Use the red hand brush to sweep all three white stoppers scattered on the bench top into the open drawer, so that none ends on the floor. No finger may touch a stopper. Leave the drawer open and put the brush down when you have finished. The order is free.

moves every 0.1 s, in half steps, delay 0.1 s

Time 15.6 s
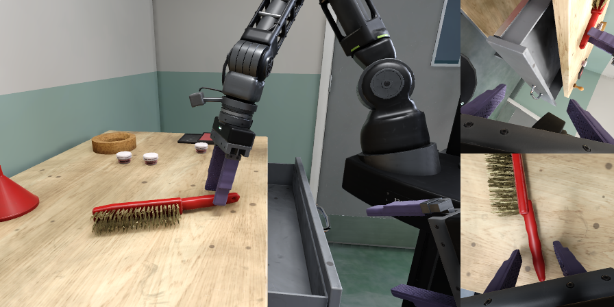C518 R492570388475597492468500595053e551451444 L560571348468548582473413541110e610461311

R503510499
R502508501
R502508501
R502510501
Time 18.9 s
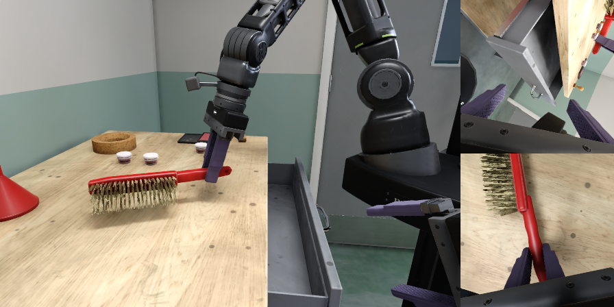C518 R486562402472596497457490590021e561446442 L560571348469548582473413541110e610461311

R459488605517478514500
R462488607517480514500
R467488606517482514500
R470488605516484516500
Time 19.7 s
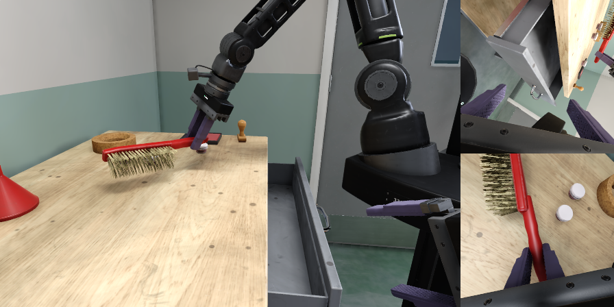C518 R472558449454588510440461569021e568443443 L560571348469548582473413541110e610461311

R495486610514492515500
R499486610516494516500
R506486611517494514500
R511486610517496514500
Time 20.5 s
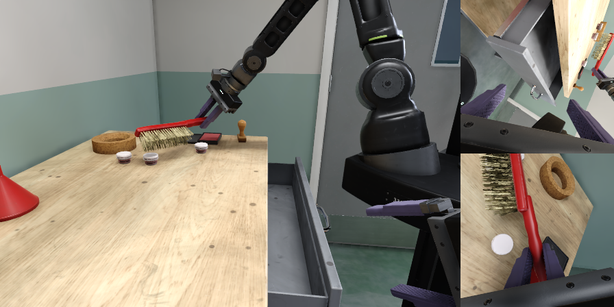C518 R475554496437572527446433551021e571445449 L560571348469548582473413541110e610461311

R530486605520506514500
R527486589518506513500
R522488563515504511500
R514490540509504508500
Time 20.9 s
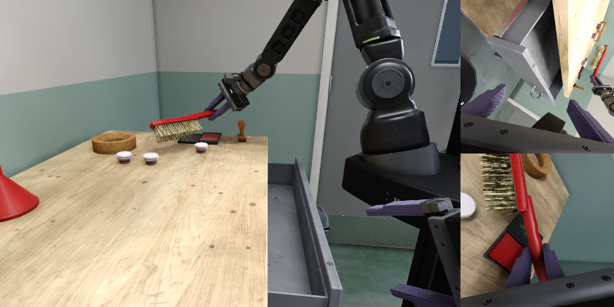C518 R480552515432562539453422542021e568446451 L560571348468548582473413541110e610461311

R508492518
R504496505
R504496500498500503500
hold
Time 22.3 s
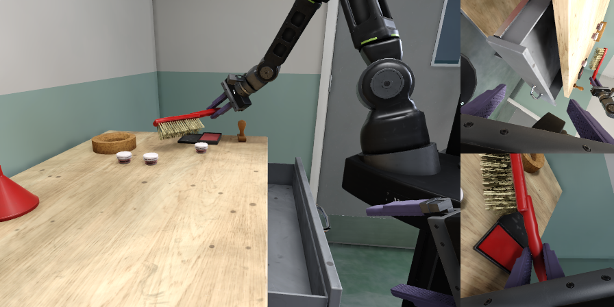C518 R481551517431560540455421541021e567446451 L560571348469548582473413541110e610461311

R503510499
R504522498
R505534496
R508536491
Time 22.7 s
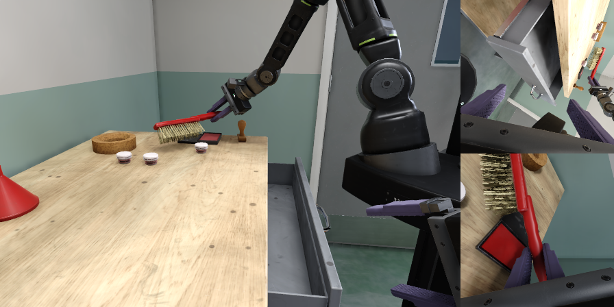C518 R481557517431560540455421542021e563448452 L560571348468548582473413541110e610461311

R513532485499496502500
R519520471499490502500
R523508463499484502500
R526500455499478502500
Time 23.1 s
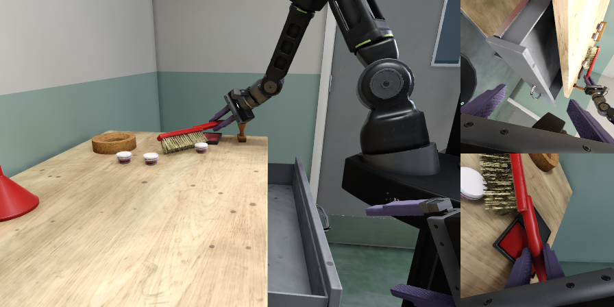C518 R485562512428560535452421538021e561449453 L560571348469548582473413541110e610461311

R527498449499470502500
R531498446499466502500
R533496445499464502500
R537498447499462502500
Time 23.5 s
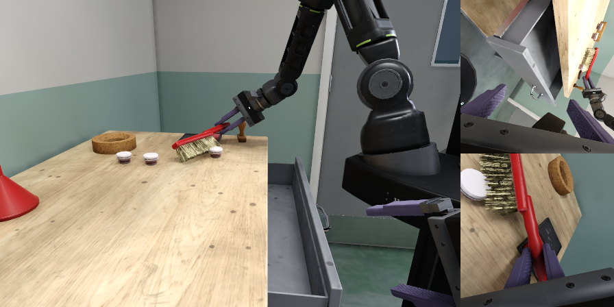C518 R491562500422560516444421524021e565448453 L560571348469548582473413541110e610461311

R540498449499462502500
R545498454497464501500
R548498456497464501500
R552498461498464499500
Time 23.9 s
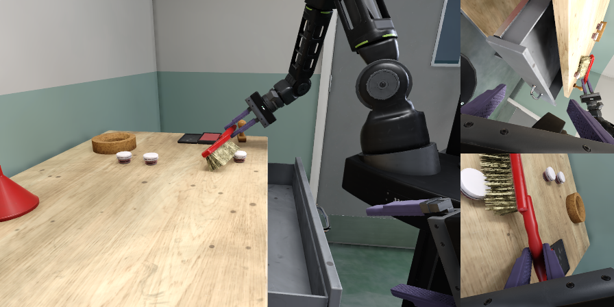C518 R500562489420560493440420508021e565448454 L560571348469548582473413541110e610461311

R553494468498464499500
R551482476498470499500
R545472482498478499500
R522458490501486503500
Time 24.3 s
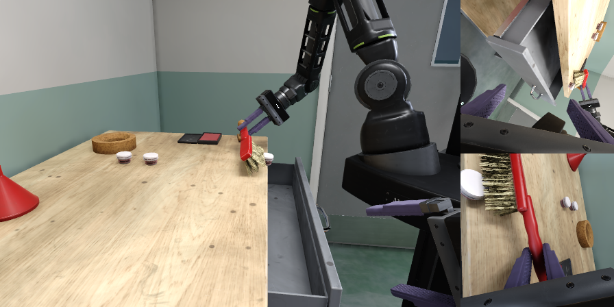C518 R509560484424561476439421495021e566448455 L560571348469548582473413541110e610461311

R492452498501490505500
R453454501503488511500
R422464504506488517500
R402474506507494520500
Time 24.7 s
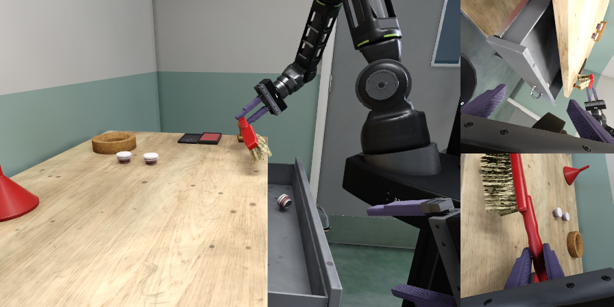C518 R501550484423556471446417485021e569447453 L560571348468548582473413541110e610461311

R395480507508500523500
R397484511506510522500
R401484513504518521500
R406482516505526519500
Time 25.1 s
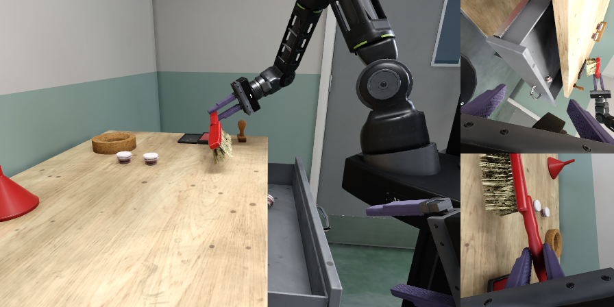C518 R478547486413545479458411482021e561450454 L560571348468548582473413541110e610461311

R415484521504532518500
R423488523503534515500
R429488524502536513500
R437488522502536513500
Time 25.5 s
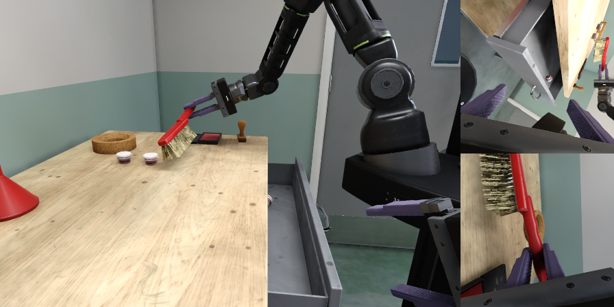C518 R461545491407536500465407487021e557451454 L560571348468548582473413541110e610461311

R445490519502536513500
R454490515503536511500
R466490508502536508500
R475492504502536508500
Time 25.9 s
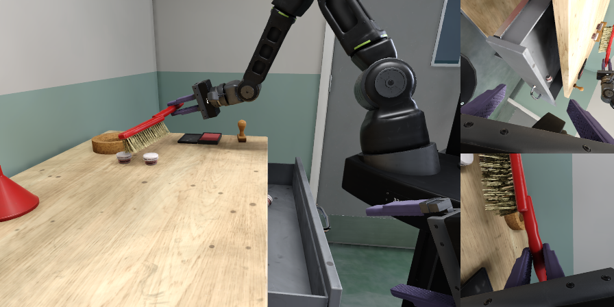C518 R448543495409527531470405494021e550454451 L560571348468548582473413541110e610461311

R479492500501536510500
R485492498502532508500
R488492500503528506500
R493492501501520505500
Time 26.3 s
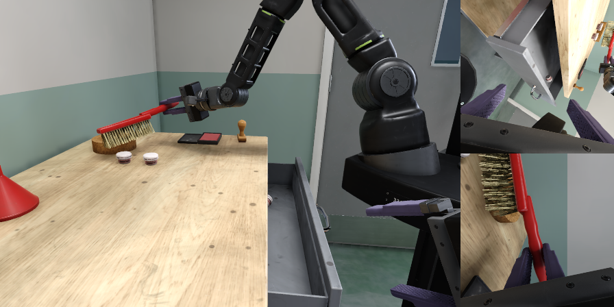C518 R443542495418521554474403498021e543456446 L560571348468548582473413541110e610461311

R497496498500512504500
hold
hold
hold
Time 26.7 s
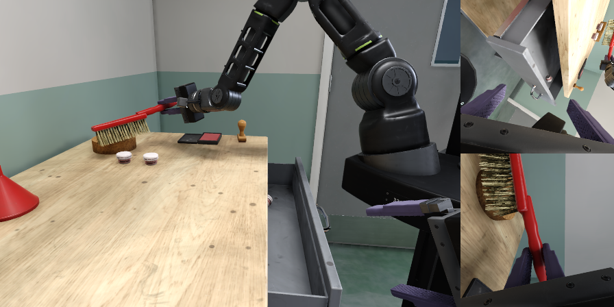C518 R443542495421520558475403499021e541457445 L560571348468548582473413541110e610461311

hold
hold
R504496500
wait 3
R502502501
R503510499
R503522499
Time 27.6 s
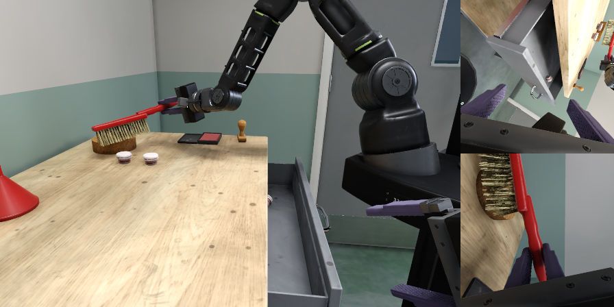C518 R443543495421520558475403499021e540458445 L560571348469548582473413541110e610461311

R504532498
R508536493
R514532487
R525524477496500502500
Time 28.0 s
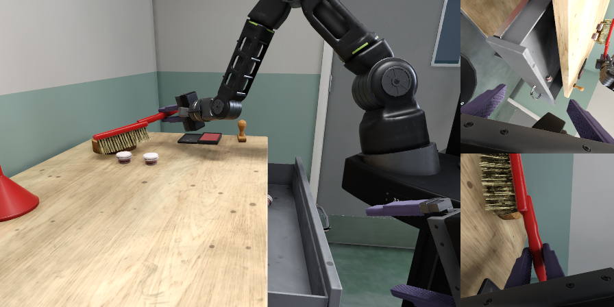C518 R443551494421520558475403499021e535462444 L560571348468548582473413541110e610461311

R533516466493500501500
R541508457491498500500
R543506453490496501500
R537506455491490500500
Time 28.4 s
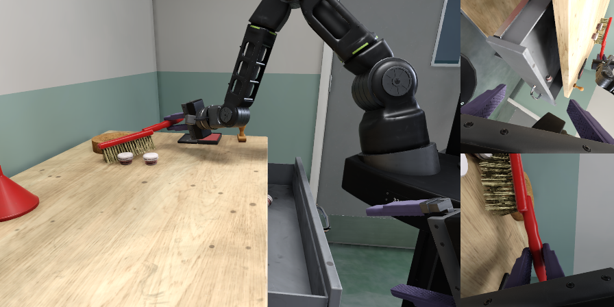C518 R451554486421523556475403504021e537460443 L560571348469548582473413541110e610461311

R529504457490482497500
R521504463489474499500
R513504468489468499500
R512506470490464497500
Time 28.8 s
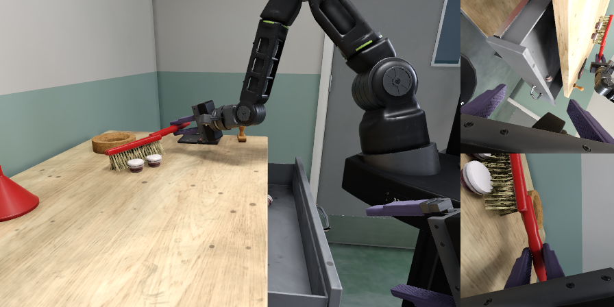C518 R456556477413528541472404506021e543457446 L560571348469548582473413541110e610461311

R512506470491464495500
R514504471491464495500
R516504472491464495500
R518506476492464493500
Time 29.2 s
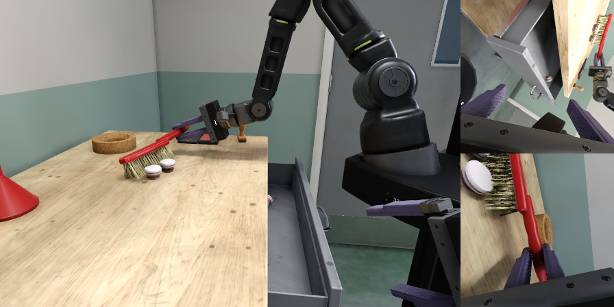C518 R458558470407534513466406503021e547455450 L560571348469548582473413541110e610461311

R518506476492464493500
R521504475495464493500
R523504476495464493500
R525504477495464493500
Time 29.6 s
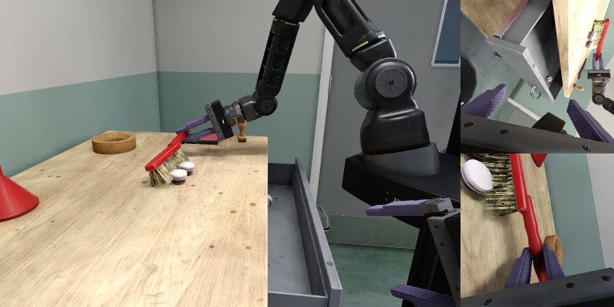C518 R462560464409540485461408496021e549455453 L560571348469548582473413541110e610461311

R527504481496466491500
R534502485498468492500
R543500490500472491500
R557500498500480491500
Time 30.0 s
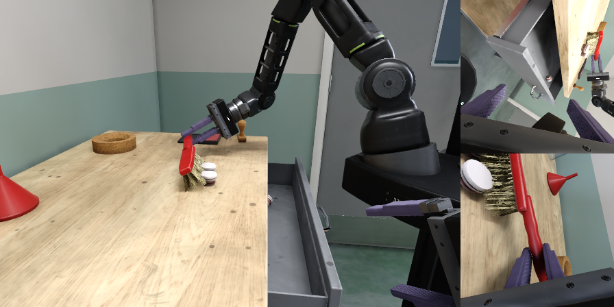C518 R468561460419545462457411486021e549456454 L560571348469548582473413541110e610461311

R569498507500488491500
R581498516499494490500
R588500520499498490500
R589498521500500491500
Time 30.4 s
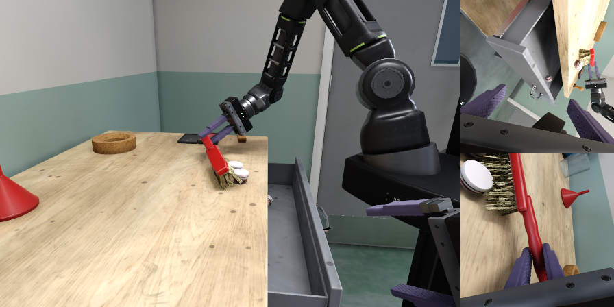C518 R484562462426552456451415481021e555453455 L560571348469548582473413541110e610461311

R588496523500500491500
R580486520500500491500
R571474517499500493500
R551462511
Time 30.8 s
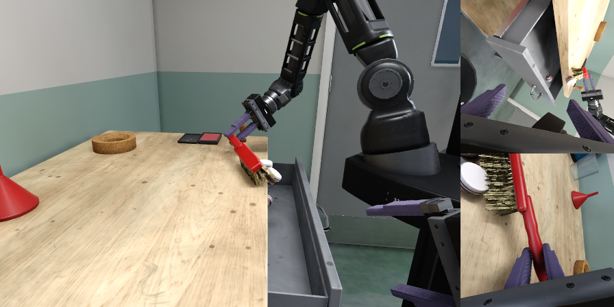C518 R502560466430557457446418480021e565448454 L560571348469548582473413541110e610461311

R530456508499500497500
R511460504
R502470501
R498484499
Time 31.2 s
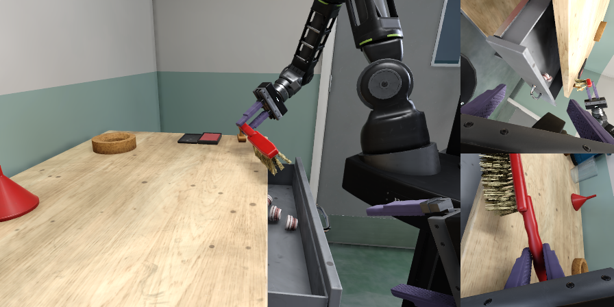C518 R507553468431558457445419479021e573445451 L560571348469548582473413541110e610461311

hold
hold
hold
hold
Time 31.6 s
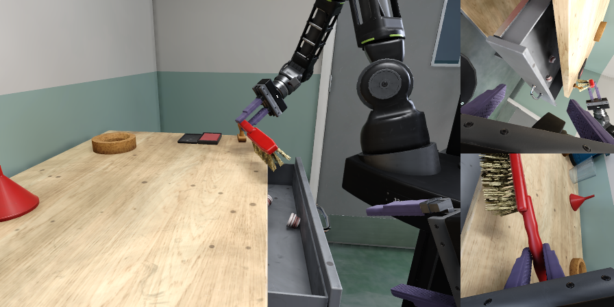C518 R507551468431558457445419479021e575444450 L560571348469548582473413541110e610461311

hold
hold
R496498500495504497500
R487498502494508494500
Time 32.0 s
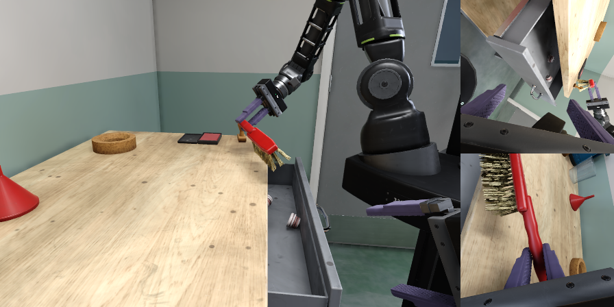C518 R507551468431558457445419480021e575444450 L560571348468548582473413541110e610461311

R475500504493516492500
R463502509492524491500
R455504511491528488500
R448504510490532485500
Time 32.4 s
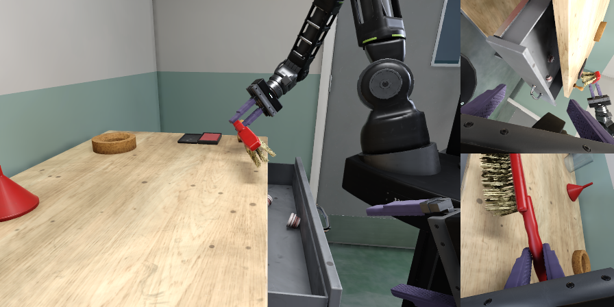C518 R500552469429561465437422492021e576444449 L560571348468548582473413541110e610461311

R445504503488534484500
R446504494487532486500
R443506479487532486500
R440506459487532486500
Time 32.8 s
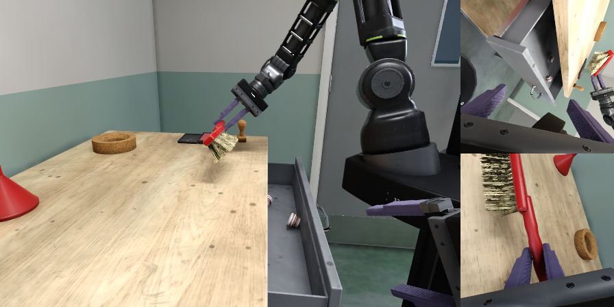C518 R488553470429566476430429512021e577444449 L560571348468548582473413541110e610461311

R440504443487532486500
R443504431486532485500
R450504421485530487500
R460504420486528488500
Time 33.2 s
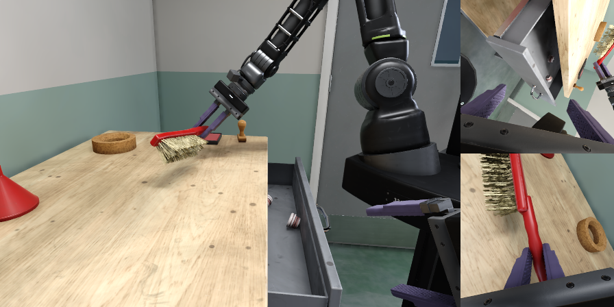C518 R475555459432573489429440536021e575444448 L560571348468548582473413541110e610461311

R478502441489520491500
R493500464493510496500
R500496475494504499500e494498490
R501496478494504499500e495496485
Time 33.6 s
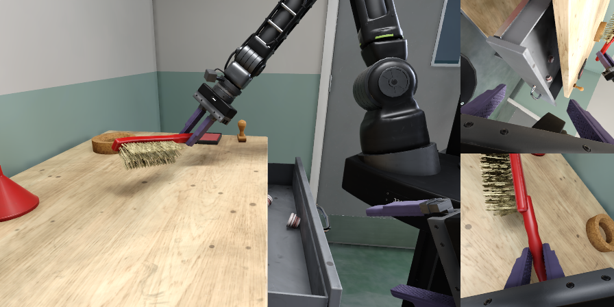C518 R468557446437577495432448552021e571444446 L560571348468548582473413541110e610461311

R500496479495506497500e494496483
R499496477495506497500e493496475
R500496479494506499500e493496471
R499494477496506500500e495496468
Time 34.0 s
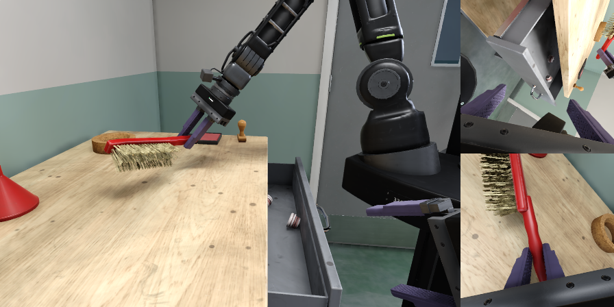C518 R468558441439579496433451557021e569443441 L560571348468548582473413541110e610461311

R501494473497506498500e493494464
R503496463493510496500e492494449
R503498454491512495500e492496433
R507500447491512492500e492498424
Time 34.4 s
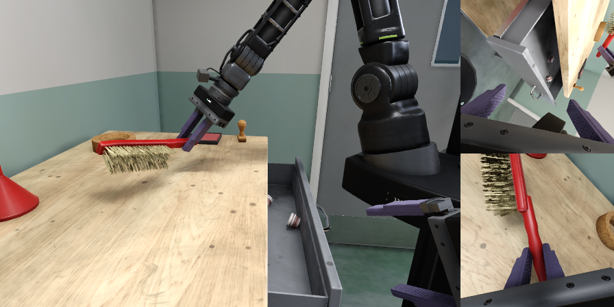C518 R468558434440580497437455563021e567442430 L560571348468548582473413541110e610461311

R508500445492512491500e495502419
R515502433488518489500e505510395
R526504414485524487500e516522367
R539506407482526483500e528532366
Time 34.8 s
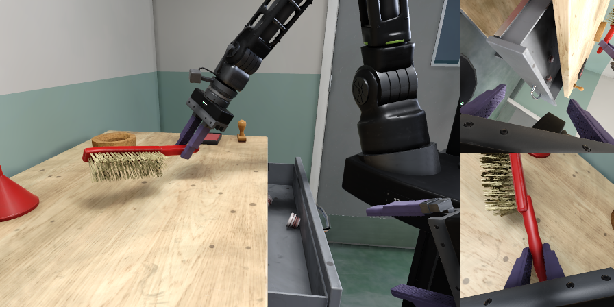C518 R470559420447585499442465573021e568445404 L560571348468548582473413541110e610461311

R549508410481526480500e536536389
R554508421480526479500e539534419
R557508424480526479500e535528442
R556510433481522480500e527520465
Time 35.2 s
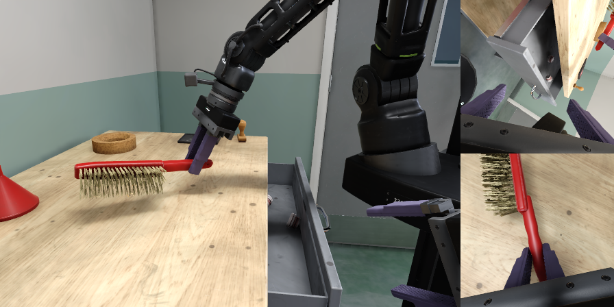C518 R481562401461592498455483588021e576453382 L560571348468548582473413541110e610461311

R553514443483520481500e517512482
R541524457486516485500e502508492
R529532468490510490500e489504496
R516532484493506496500e483502502
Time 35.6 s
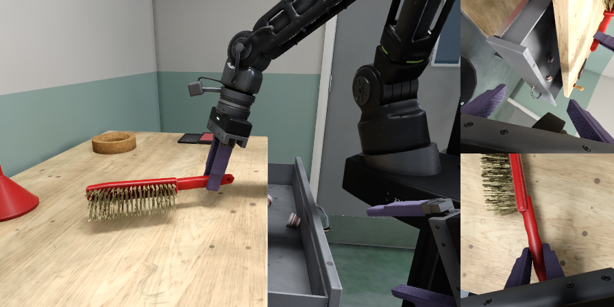C518 R490566390473596493466497594021e578456378 L560571348468548582473413541110e610461311

R506530497496502500500e482508495
R502520501e488510493
R502508501e495504497
R502500501e499500502
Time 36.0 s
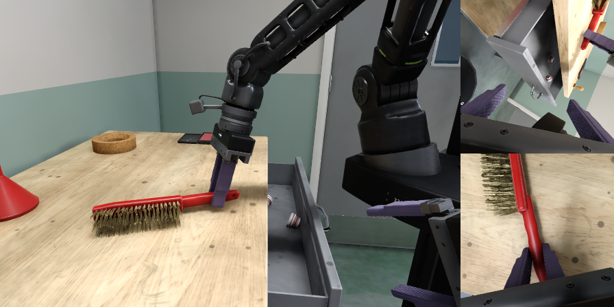C518 R492573388476597491468501595021e575457376 L560571348468548582473413541110e610461311

Re499498502
R500498500e499498502
R500498500501500503500e501498503
Re501500503
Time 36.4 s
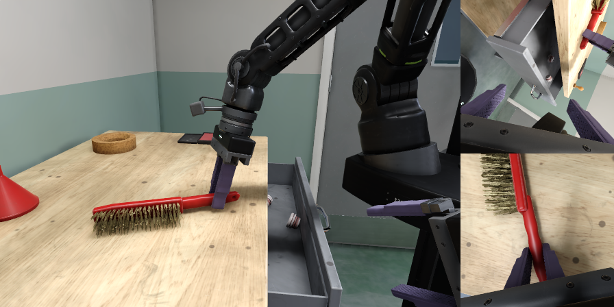C518 R492574388476597491468501595021e574457376 L560571348468548582473413541110e610461311

hold
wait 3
R499496502
hold
hold
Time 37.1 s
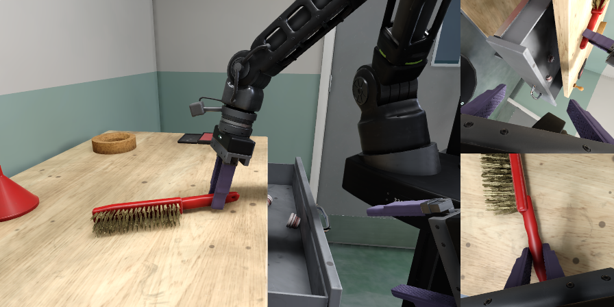C518 R492574388476597492468500595021e574457376 L560571348468548582473413541110e610461311

hold
R502500501500500500519
hold
hold
R502498501
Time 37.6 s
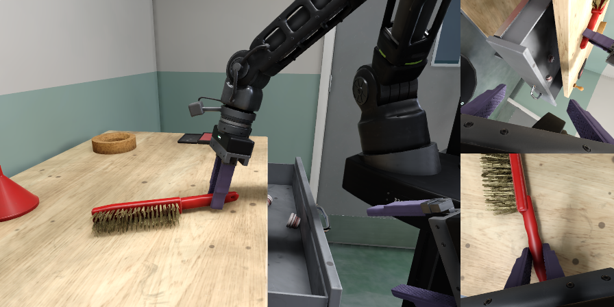C518 R492574388476597492468500595021e574458376 L560571348468548582473413541110e610461311

hold
hold
hold
hold
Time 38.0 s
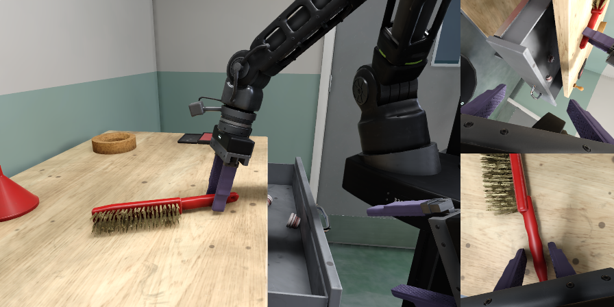C518 R492574388476597492468500595040e574458376 L560571348468548582473413541110e610461311

R502496501
R503490502
R503482502
R505470503
R507456504500500500540
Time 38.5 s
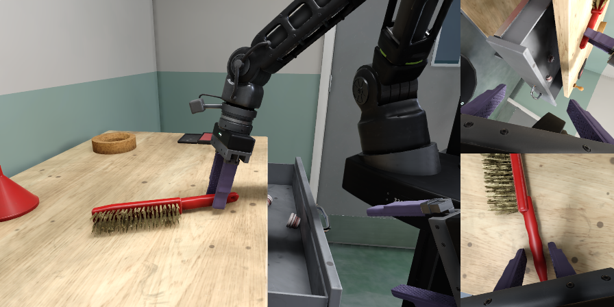C518 R492572388476597492468500595040e576457376 L560571348468548582473413541110e610461311

R509442505500500500540
R508432502500500500540
R510426503500500500540
R510424503500500500540e539494508
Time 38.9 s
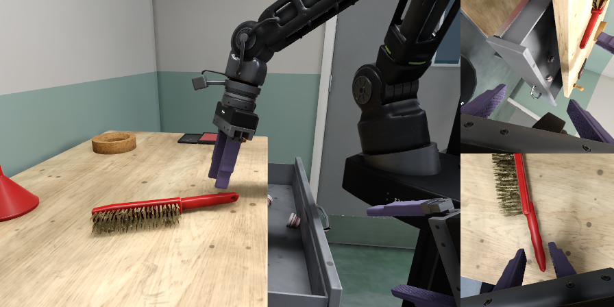C518 R494558389476597492468500595050e586456377 L560571348469548582473413541110e610461311

R508430502500500500540e532496509
R507442504500500500540e523498504
R505460503500500500537e513500501
R503476502e506500501
